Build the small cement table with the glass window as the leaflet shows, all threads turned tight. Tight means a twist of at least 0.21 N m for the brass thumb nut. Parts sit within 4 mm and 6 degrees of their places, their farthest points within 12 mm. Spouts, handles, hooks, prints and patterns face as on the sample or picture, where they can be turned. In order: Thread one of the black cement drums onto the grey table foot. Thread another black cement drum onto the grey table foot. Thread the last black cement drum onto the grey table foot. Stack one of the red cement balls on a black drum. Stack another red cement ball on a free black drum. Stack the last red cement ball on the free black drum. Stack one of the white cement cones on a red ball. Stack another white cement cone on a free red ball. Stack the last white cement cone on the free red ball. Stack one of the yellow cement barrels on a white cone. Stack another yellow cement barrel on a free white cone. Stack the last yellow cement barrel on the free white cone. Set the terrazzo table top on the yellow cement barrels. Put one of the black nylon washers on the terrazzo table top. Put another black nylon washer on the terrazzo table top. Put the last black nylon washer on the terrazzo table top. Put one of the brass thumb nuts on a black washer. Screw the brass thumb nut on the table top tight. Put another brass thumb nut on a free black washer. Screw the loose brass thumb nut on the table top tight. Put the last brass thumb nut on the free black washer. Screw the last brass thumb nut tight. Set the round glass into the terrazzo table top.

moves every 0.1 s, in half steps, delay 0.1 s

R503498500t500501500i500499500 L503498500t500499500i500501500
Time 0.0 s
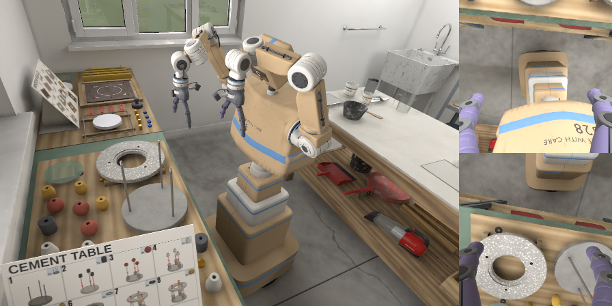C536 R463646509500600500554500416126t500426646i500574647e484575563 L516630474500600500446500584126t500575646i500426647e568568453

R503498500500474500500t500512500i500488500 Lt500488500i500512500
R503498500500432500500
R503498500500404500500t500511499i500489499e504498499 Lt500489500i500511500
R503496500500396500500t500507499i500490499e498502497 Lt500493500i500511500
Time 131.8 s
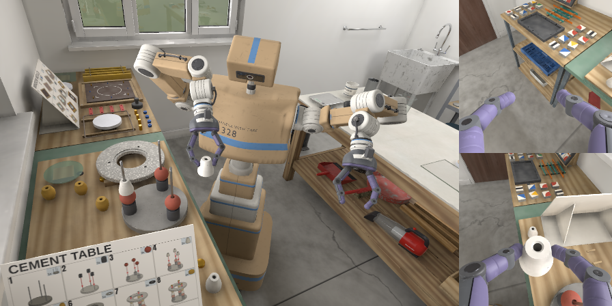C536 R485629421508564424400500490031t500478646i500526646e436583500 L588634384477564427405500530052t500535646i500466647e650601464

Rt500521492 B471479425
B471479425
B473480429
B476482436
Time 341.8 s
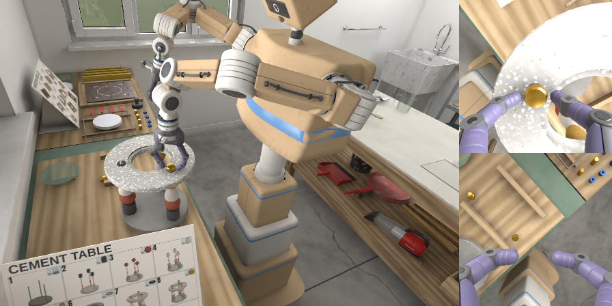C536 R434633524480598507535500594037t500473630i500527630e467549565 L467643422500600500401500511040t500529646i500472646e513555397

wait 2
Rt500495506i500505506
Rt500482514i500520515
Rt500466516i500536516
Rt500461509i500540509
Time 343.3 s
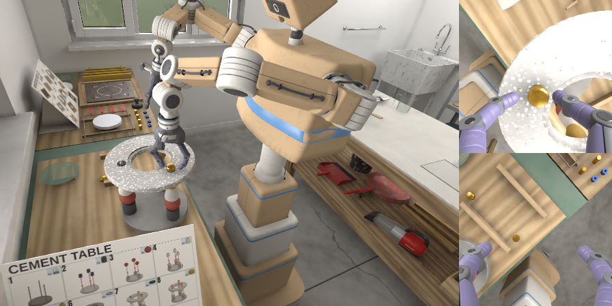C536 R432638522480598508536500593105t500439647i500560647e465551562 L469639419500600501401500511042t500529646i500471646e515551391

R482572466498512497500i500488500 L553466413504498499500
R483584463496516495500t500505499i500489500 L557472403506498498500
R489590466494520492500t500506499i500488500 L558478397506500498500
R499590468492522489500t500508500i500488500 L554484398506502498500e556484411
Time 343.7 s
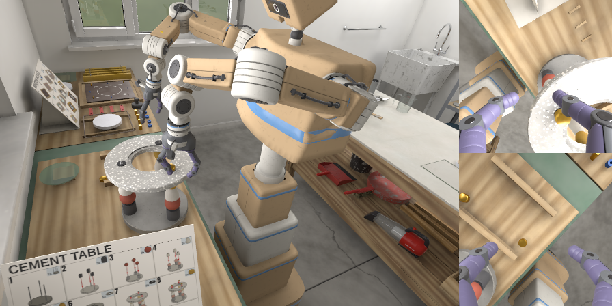C536 R428656515486599508547500588084t500446646i500546647e458560551 L479633399499600505400499510042t500529646i500471646e524546368

R515590469490526487500t500508500i500488500 L552490396e557488423
R526588468489530488500t500509500i500488500 L551496395503502498500e558496430
R531586465491532492500t500508500i500495500 L552502396502502499500e558504434
R531586462492532493500t500508500i500495500 L555508399e559506441
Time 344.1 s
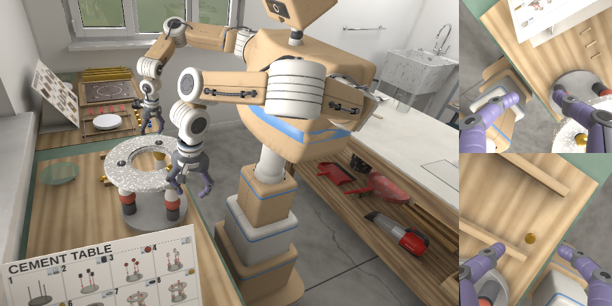C536 R433676508497600503564500577061t500456646i500533647e455573544 L490633377500600507401499511042t500529646i500471646e538544351

R527580465494528495500t500510500i500497500 L569508409494498499500
R518568474493522498500t500504500i500498500 L582506419492492499500
R511548484496514501500t500503500i500492499 L592502429493490500500
R505530494498508501500t500505500i500499500 L595498434493490500500
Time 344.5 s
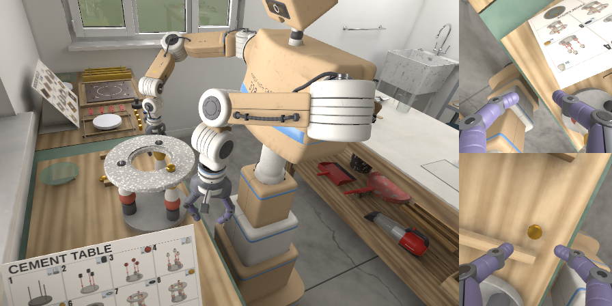C536 R436691502500600500576500565050t500464646i500530647e456584538 L506634359499600504400499507042t500529646i500471646e555545339

R503512498 L590496440494492499500
Rt500501500i500501500 L579496446496494498500
Rt500502500i500501500 L560496460e554504485
L538496477
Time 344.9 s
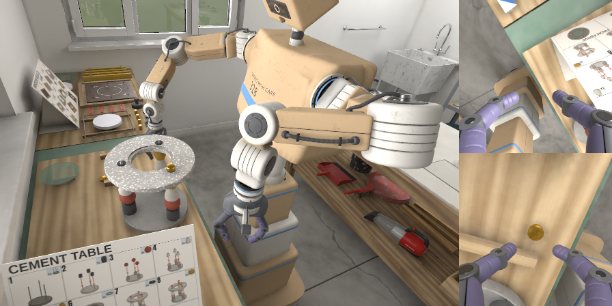C536 R437693502500600500577500564045t500467646i500529647e456585537 L522634347499600501400499503042t500529646i500471646e572547333

L518496491
hold
hold
hold
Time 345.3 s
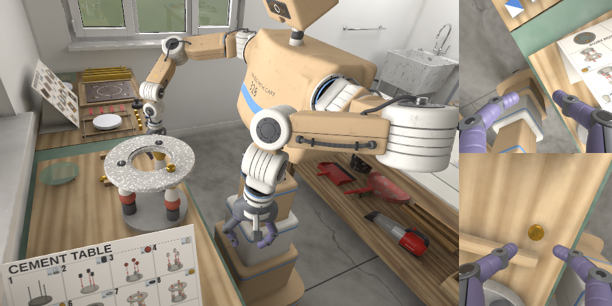C536 R436693502500600500577500564044t500469646i500530647e456585537 L524634346500600501400500503042t500529646i500471646e574548332

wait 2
L500496503
R501498504 L498496504
hold
L501498504498500501500
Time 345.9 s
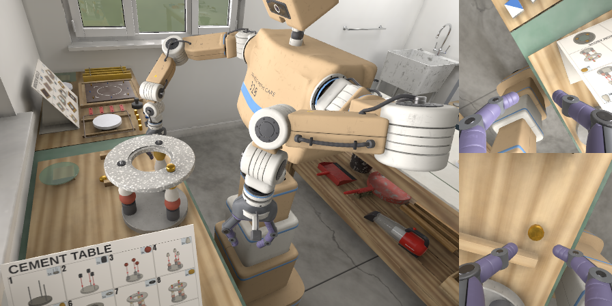C536 R436693502499600500577500564044t500469646i500530647e456585537 L524634346500600501400500503042t500529646i500471646e573547333

hold
hold
R503506500 L503496500
R501516502
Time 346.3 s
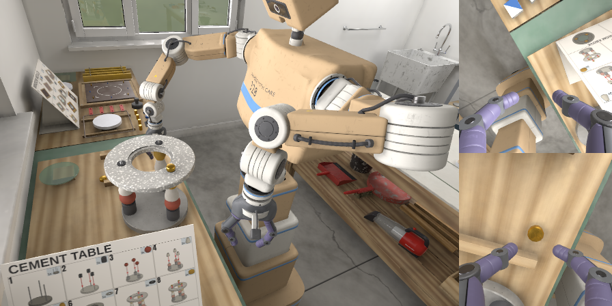C536 R436693502499600500577500564044t500469646i500530647e456586537 L524634346499600500400499503042t500529646i500471646e573547333

R501530502
R501540502
R503542500
R502540503
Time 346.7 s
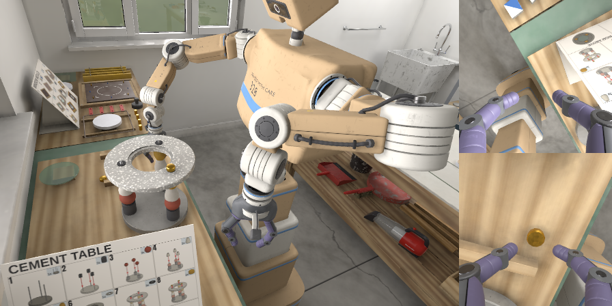C536 R436700502500600500577500564044t500469646i500530647e457591534 L524634346499600500400499503042t500529646i500471646e573547333

R502530503
R501520502
R503512500
R503508500
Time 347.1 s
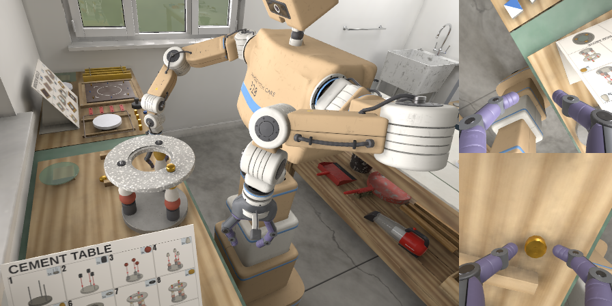C536 R436707502500600500577500564044t500469646i500530647e458595532 L524634346499600500400499503042t500529646i500471646e573547333

hold
R501500502
hold
hold
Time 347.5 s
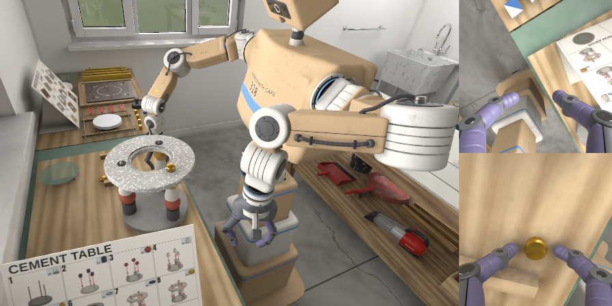C536 R436708502500600500577500564044t500469646i500530646e458596531 L524634346499600500400499503042t500529646i500471646e573547333

Rt500505500i500495500
hold
Rt500505500
Rt500506500
Rt500506500i500495500
Rt500506500i500499500
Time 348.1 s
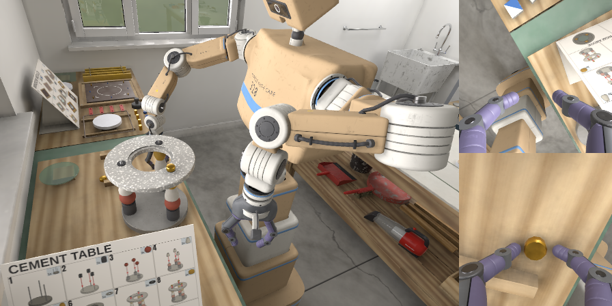C536 R436707502500600500577500564038t500474647i500529647e458596531 L524634346499600500400499503042t500529646i500471646e573547333

R502500503t500506499i500501500
Rt500507499
Rt500506499
Rt500501500i500499500
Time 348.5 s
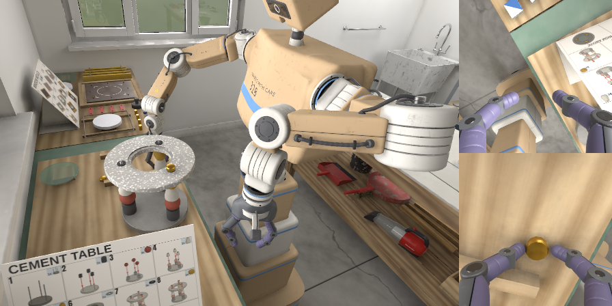C536 R436708502499600500577501564031t500480646i500528646e458596532 L524634346499600500400499503042t500529646i500471646e573547333

Rt500507497i500488497
Rt500515493i500475492
Rt500521490i500469487
Rt500520491i500471488
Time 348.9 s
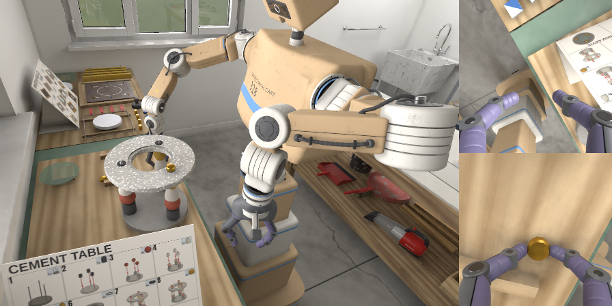C536 R436708502500600500577500564024t500483645i500524645e458596532 L524634346499600500400499503042t500529646i500471646e573547333

Rt500514495i500479493
Rt500508498i500488497
hold
hold
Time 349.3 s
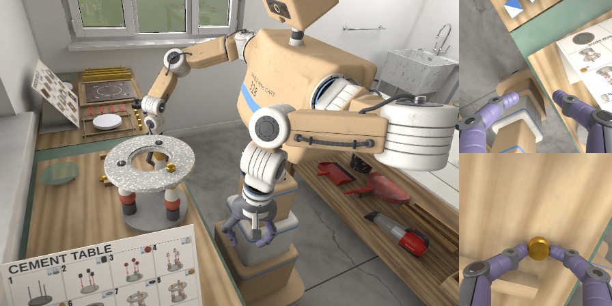C536 R436708502499600500577500564024t500483645i500524646e458596532 L524634346499600500400499503042t500529646i500471646e573547333

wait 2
R501486502500494500500
R503472500500486500500
R503458500500474500500
R504448499500466500500
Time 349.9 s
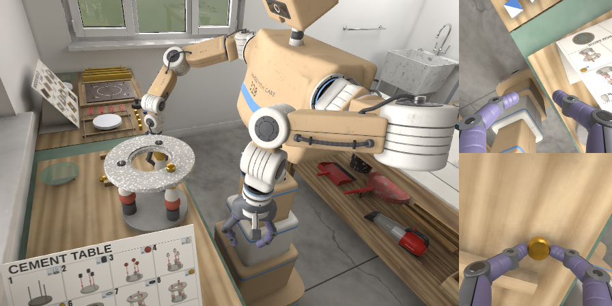C536 R436704502499600500572500569025t500483646i500524646e457592533 L524634346500600500400500503042t500529646i500471646e573547333

R504446499500462500500t500511496i500484495e492468513
R506444498500460500500t500513495i500481494e495472516
R506442498500462500500t500515493i500478492
R505442496500462500500t500517492i500475490
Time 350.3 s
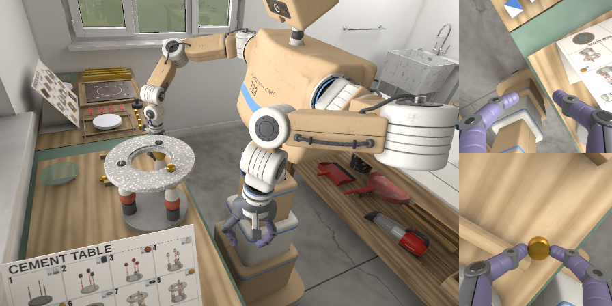C536 R437693501499600500550501587024t500483646i500524646e456584538 L524634346499600500400499503042t500529646i500471646e573547333

R504438495502460499500t500518491i500472488
R506436495500462497500t500519491i500470487
R510434493499462498500i500470488
R508434491500462500500
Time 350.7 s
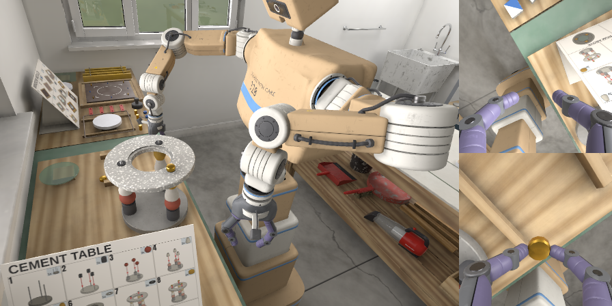C536 R438680500500600500524501597023t500484645i500524646e455575540 L524634346500600500400500503042t500529646i500471646e573547333

R507434490500460500500
R509434488502462499500
R510434487502462499500
R510434483500460500500
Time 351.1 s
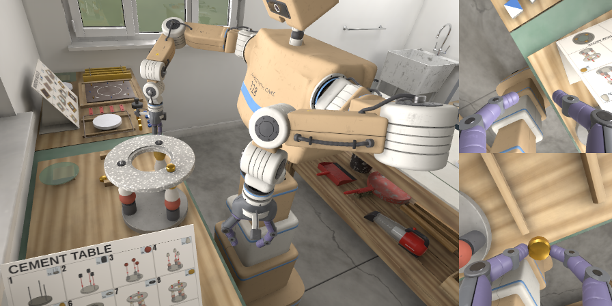C536 R439667497499600500495500600023t500484645i500524646e455565540 L524634346500600500400499503042t500529646i500471646e573547333

R510438480500462500500
R512440479500462500500
R513442478500462500500e505458476
R511444474500460500500
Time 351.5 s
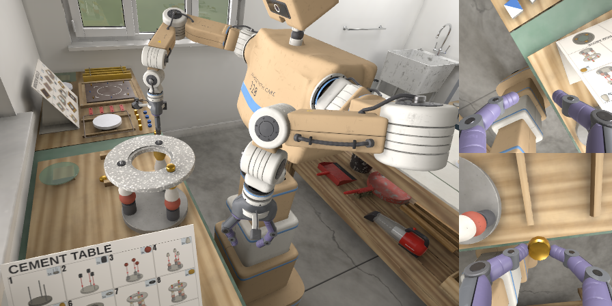C536 R441654493499600499467500594023t500484645i500524646e456557538 L524634346500600500400500503042t500529646i500471646e573547333

R511450472502462499500
R512454469502462499500
R512456466499460498500
R512460466499462498500
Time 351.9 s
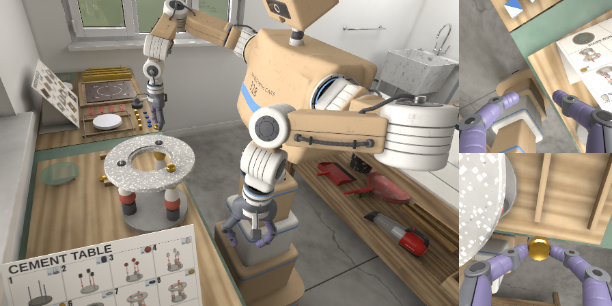C536 R443644486499600500442500581023t500484645i500524646e457550533 L524634346499600500400499503042t500529646i500471646e573547333

R513466463500462500500
R512470459500462500500
R514474455500460500500
R513478450500460500500
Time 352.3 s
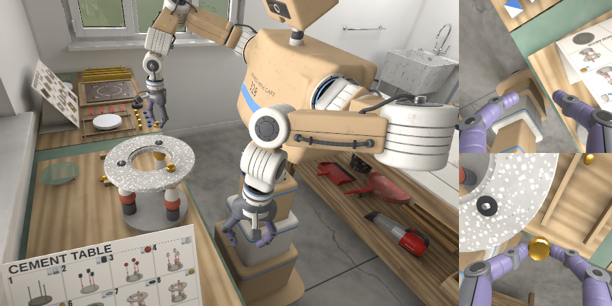C536 R446637478500600500421500561023t500484645i500524646e459545525 L524634346499600500400499503042t500529646i500471646e573547333

R512484446500464500500
R514488442498466501500
R511492452498476501500
R509496468500486500500
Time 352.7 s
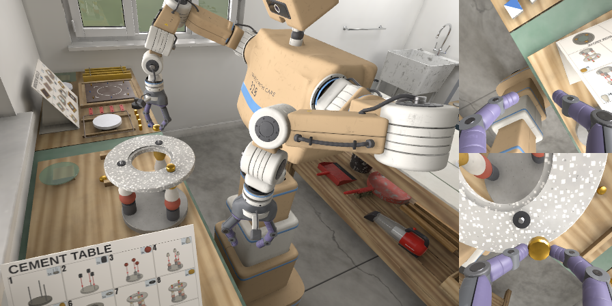C536 R448635466500600500408500539023t500484645i500524646e461544514 L524634346499600500400499503042t500529646i500471646e573547333

R505498484
R503498498497498500500
hold
hold
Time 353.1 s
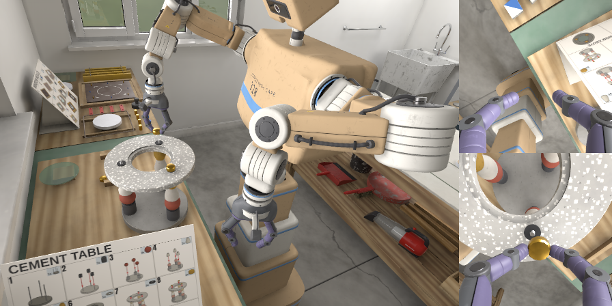C536 R449635462500600499406500535023t500484645i500524646e461544513 L524634346499600500400499503042t500529646i500471646e573547333

hold
hold
R506504495
R509510488
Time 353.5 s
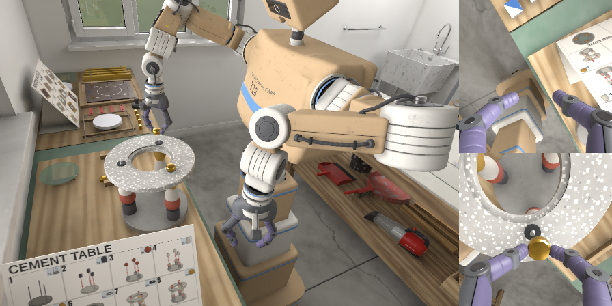C536 R449635462500600499406500535023t500484645i500524646e461544512 L524634346499600500400499503042t500529646i500471646e573547333

R509518488
R508522494
R506520501
R502512503
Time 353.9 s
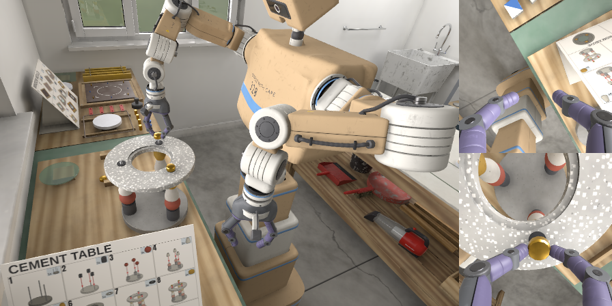C536 R450639459500600499406500535023t500484645i500524646e461547509 L524634346499600500400499503042t500529646i500471646e573547333

R502508503
R502508503
R502506503
R501504504
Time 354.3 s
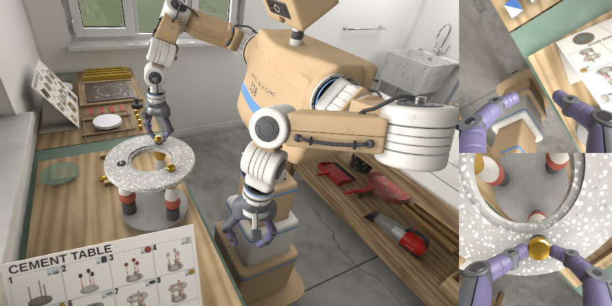C536 R450642460500600499406500535023t500484645i500524646e460549509 L524634346499600500400499503042t500529646i500471646e573547333

R501500502
hold
hold
R500498500500546500500
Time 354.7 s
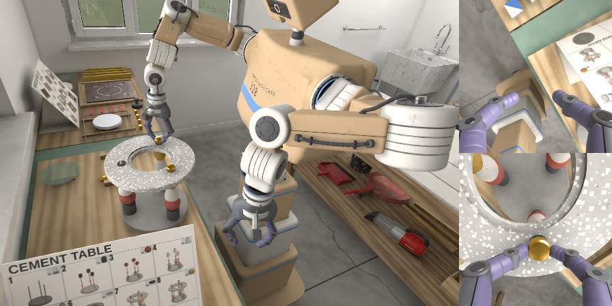C536 R450642460500600499406500535023t500484645i500524646e460549509 L524634346499600500400499503042t500529646i500471646e573547333

R499498498500592500500
R499498498500612500500
R497498500500618500500
R496498501500618500500e501504492
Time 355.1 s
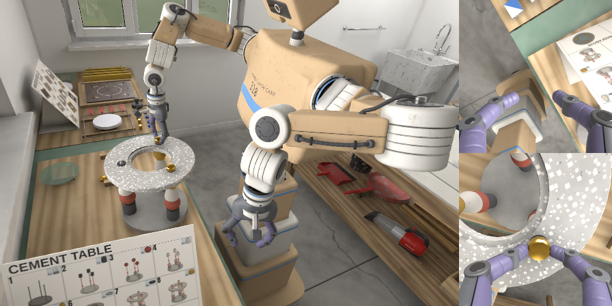C536 R450642459500600500463500593023t500484645i500524646e459553509 L524634346499600500400499503042t500529646i500471646e573547333

R496498501500616500500
R495498504500616500500e502498493
R495498504499616498500t500518492i500470487
R496498505500614500500e500502497
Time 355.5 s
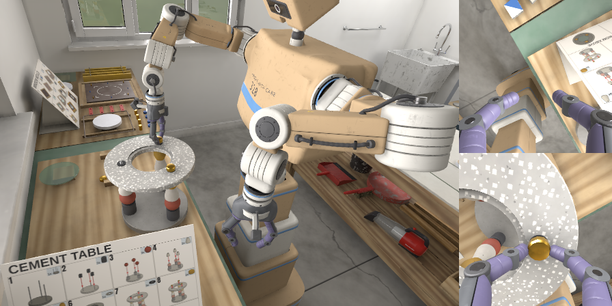C536 R449642458500600499535500594023t500484645i500524646e459553509 L524634346499600500400499503042t500529646i500471646e573547333

R495498506500614500500
R496498508500616500500e502498496
R499498508500616500500e500500500
R499498508500616500500e500500497
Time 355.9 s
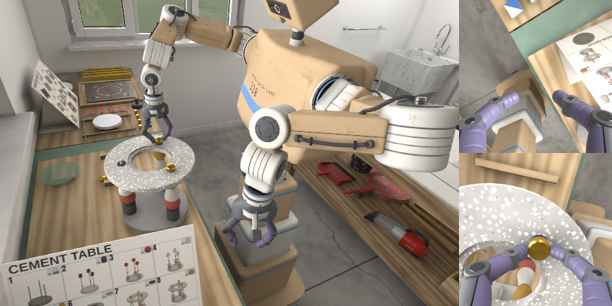C536 R448642459500600499596500527023t500484645i500524646e459553509 L524634346499600500400499503042t500529646i500471646e573547333

R500498510500616500500e500500497
R502498509500614500500e502498499
R503498510499616498500e500500500
R504498509499614498500e498504501
